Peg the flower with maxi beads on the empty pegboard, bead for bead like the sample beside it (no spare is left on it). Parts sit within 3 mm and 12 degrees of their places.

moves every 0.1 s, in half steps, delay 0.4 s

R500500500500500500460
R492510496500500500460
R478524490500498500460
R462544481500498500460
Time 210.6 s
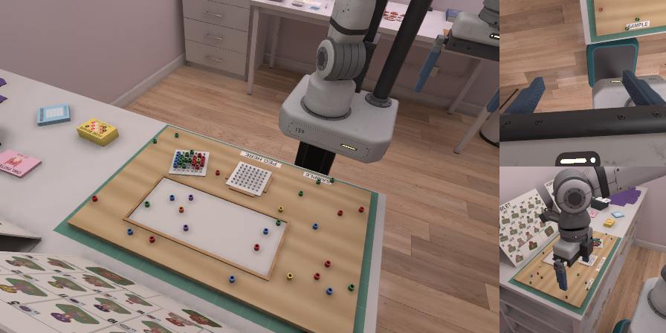C544 R596565369500600500410501544110e574488458

R450562475500498500460
R446574473500498500460
R444582473500496500460
R448588475500496500460
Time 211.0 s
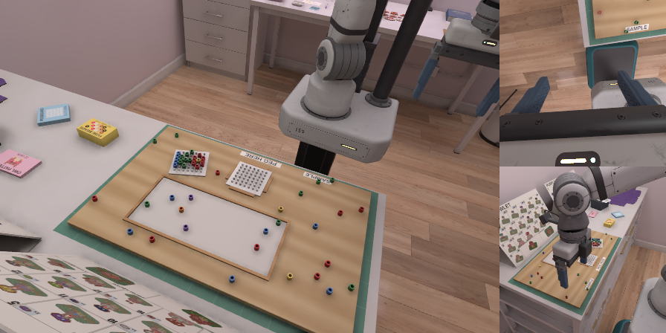C544 R592570367500600500410501543087e574488456

R452592475500498502460
R460594479500498502467
R464596483
R472594486498496500500
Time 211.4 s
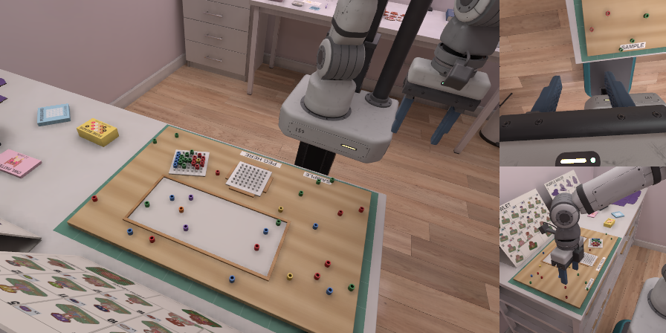C544 R581587362501600500409501541051e574489446

R478590490
R486572492500498500500
R492552496500498500500
R498528498
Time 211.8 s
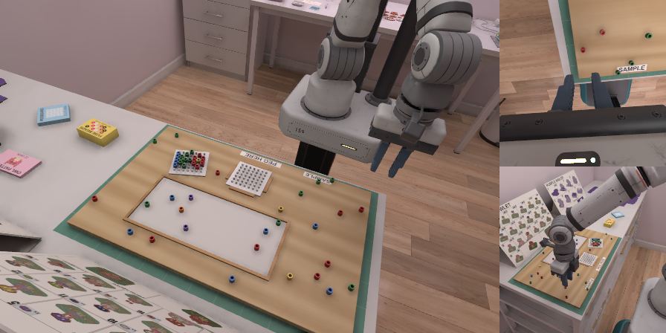C544 R573607358500600500408500539018e573492433

R500510500
hold
hold
R504514498
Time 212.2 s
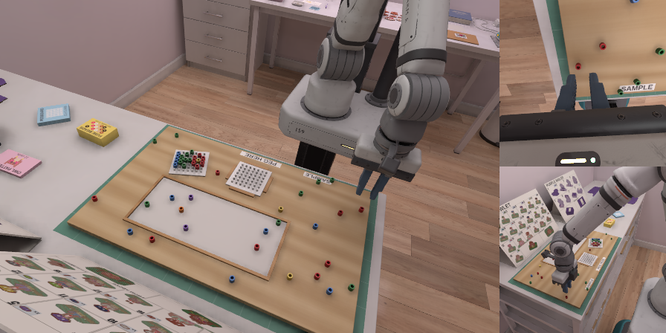C544 R571618357500600500407500538018e572495424

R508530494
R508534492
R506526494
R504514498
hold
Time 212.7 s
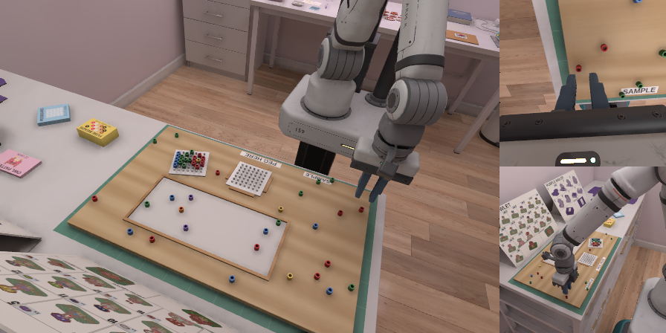C544 R572622356500600500407500538018e572496422

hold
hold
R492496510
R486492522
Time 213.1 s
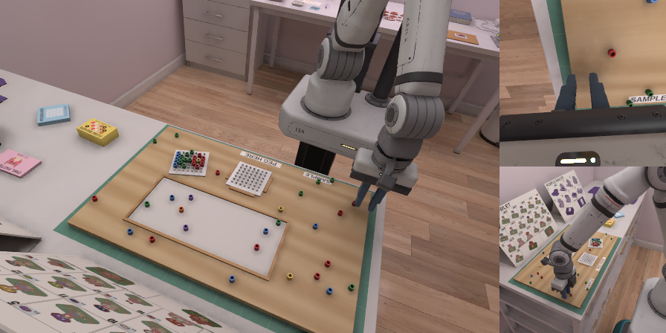C544 R573625355500600500407500538018e573497419

R479492532
R477498536
R478504530
R486508520
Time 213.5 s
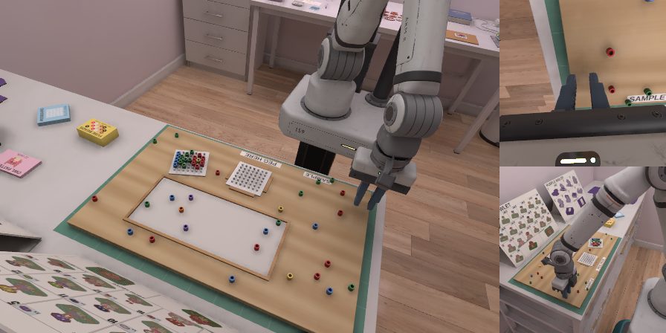C544 R571624358500600500407500538018e572496421

R494506510
hold
hold
hold
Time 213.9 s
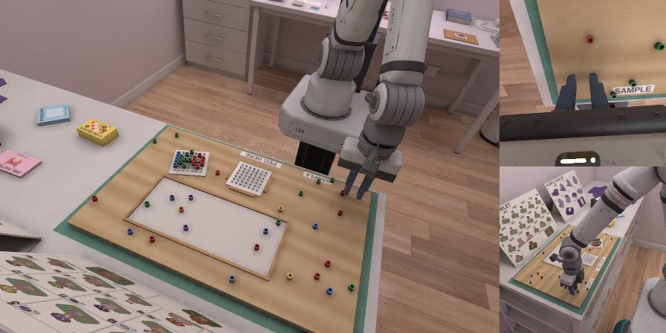C544 R567625364500600500407501538018e571495424

R494496508
R488492516
R488496518
R492504514
hold
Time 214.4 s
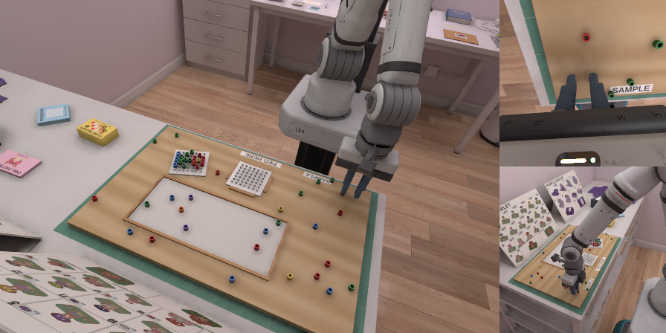C544 R567625364500600500407500538018e570495425

R498502502
hold
hold
R498510500
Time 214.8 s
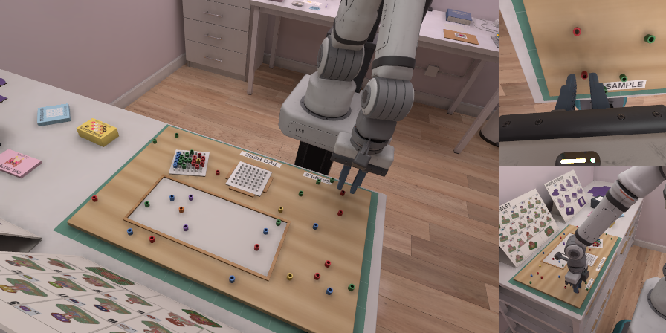C544 R565625367500600500407500538018e570494427

R498518500
R500518500
R500510498
hold
R500500500
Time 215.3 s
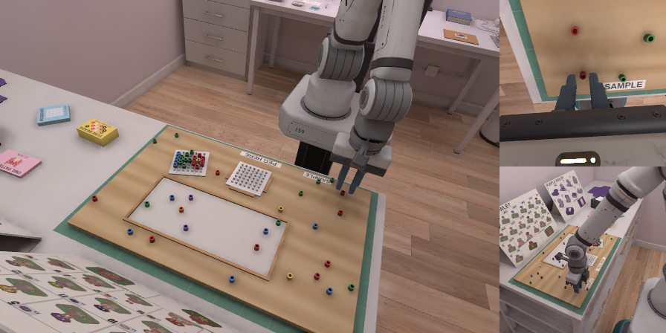C544 R565626368500600500407500538018e570495425

R500500500500500500490
hold
R500500500
hold
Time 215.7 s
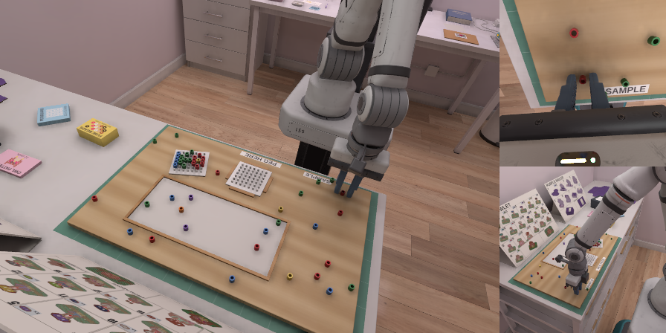C544 R565628367500600500407500538018e570495424

hold
hold
R500496500500500500497
R500478502
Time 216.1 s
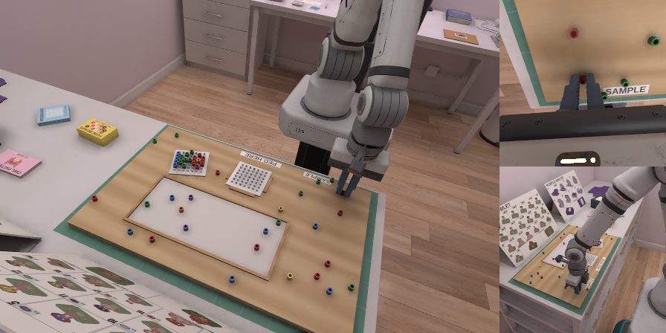C544 R565628367500600500407500538009e569495424

R500464502
R500470500
hold
hold
hold
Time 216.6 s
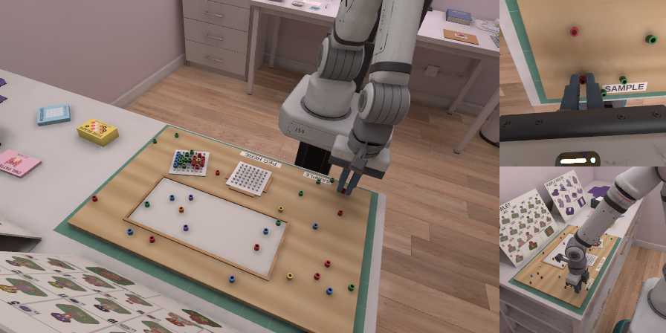C544 R565624368500600500407500538009e570494427

R480492500
R458486501
R430484501
R414486501
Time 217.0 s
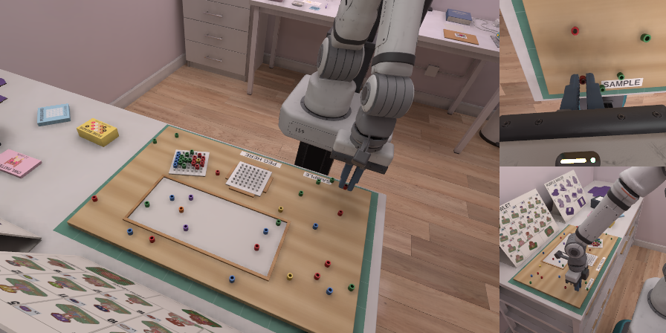C544 R565623367500600500407500538009e570493428

R404490500
R402494500
R402498500
R402500500
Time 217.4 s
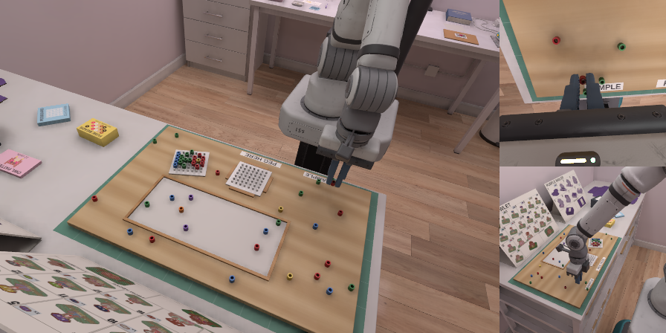C544 R552620367501600500407501538009e566493430

R402504502
R404506502
R412508499
R426510499
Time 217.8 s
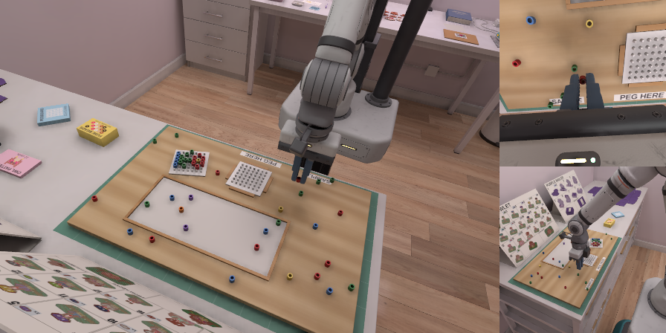C544 R532620367501600500407501538009e558495428

R448512501
R468510501
R486506498
R496502500
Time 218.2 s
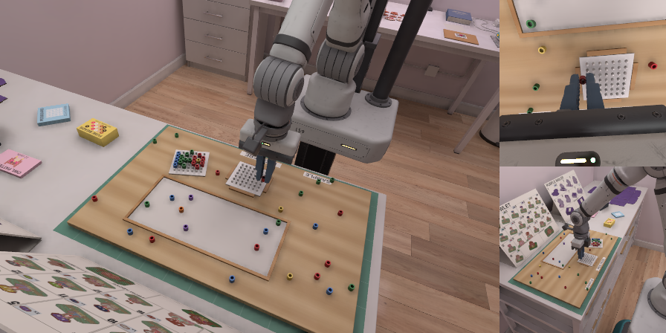C544 R514621367501600500407501538009e549498425

hold
hold
R502506502
R502514502
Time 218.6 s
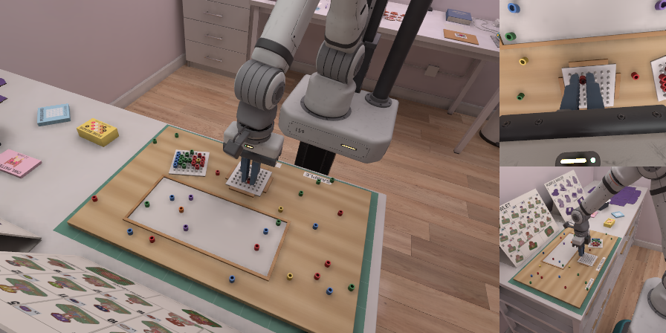C544 R509623367500600500407500538009e547499423

R502516500
R500514500
R500508500
R500504500
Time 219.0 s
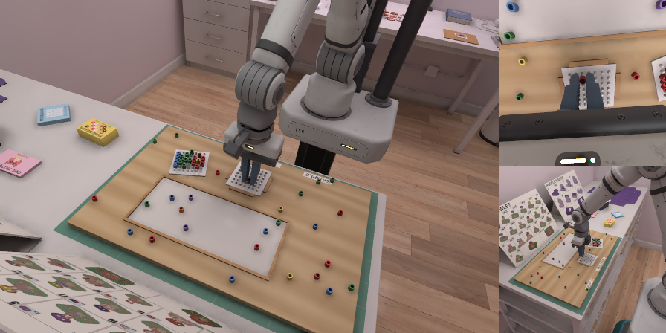C544 R509624368500600500407500538009e547499423

R500502500
R500502500500500500509
hold
hold
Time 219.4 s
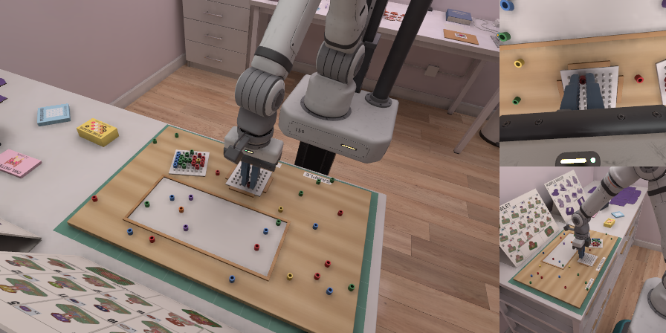C544 R509626368500600500407500538009e546500422

hold
hold
hold
R488492508
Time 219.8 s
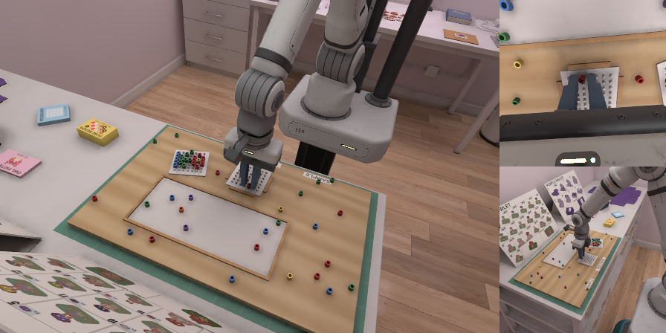C544 R509627368500600500407500538018e546500421

R472486516
R452486529
R441490535
R439496537
R445500533
R458506525
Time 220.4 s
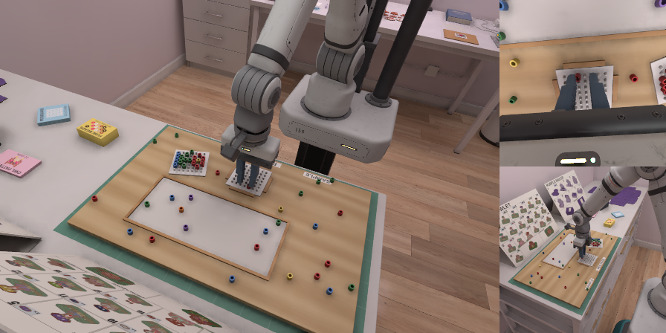C544 R506625370500600500407500538018e544500424

R472508514
R486506508
hold
hold
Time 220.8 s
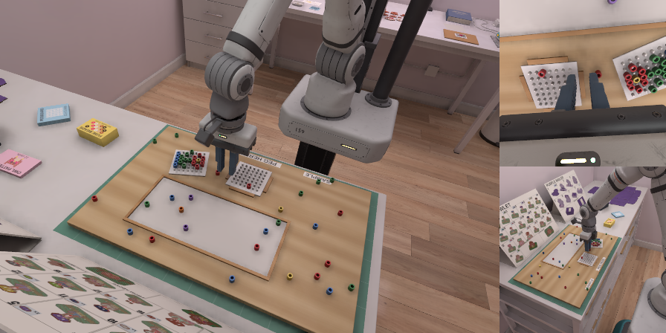C544 R494624377500600500407500538018e539500426

hold
R500510500
R500518500
R500518500
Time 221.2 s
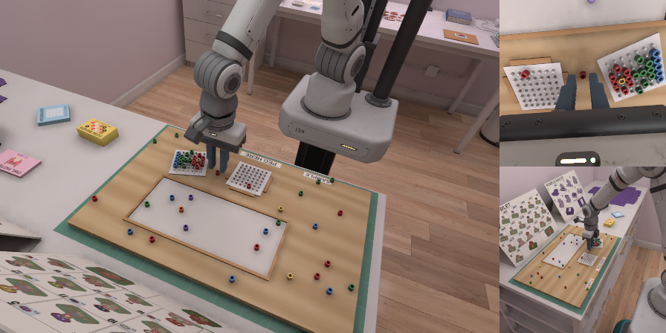C544 R491625379500600500407500538018e538501426

R500510500
hold
hold
R500500500500500500490
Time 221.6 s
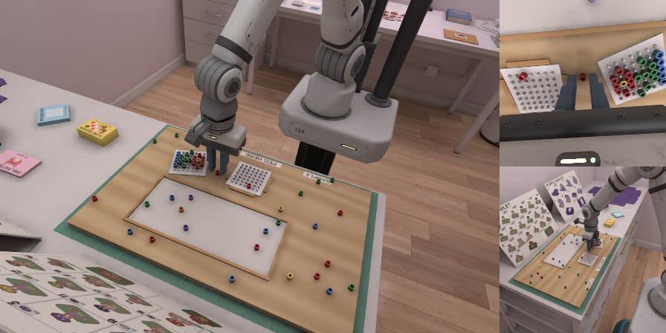C544 R491628378500600500407500538018e537502425

hold
hold
hold
R500496500
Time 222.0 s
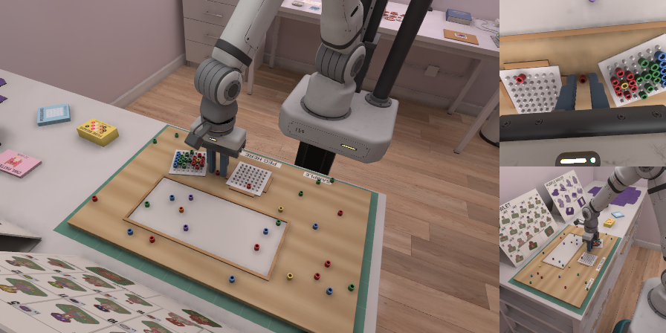C544 R491629379500600500407500538016e536502425

R500480500500500500497
R500464500
R500468500
hold
hold
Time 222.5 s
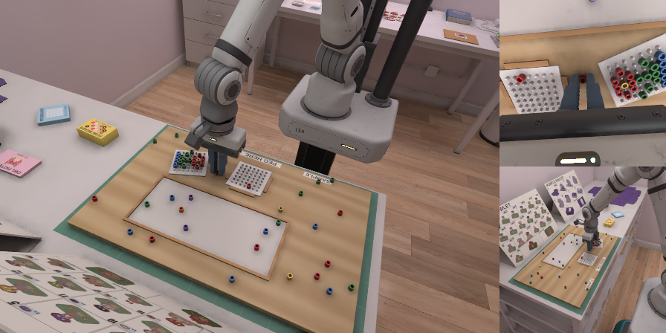C544 R491628378500600500407500538009e537502425

hold
R514494494
R528490486
R546490473
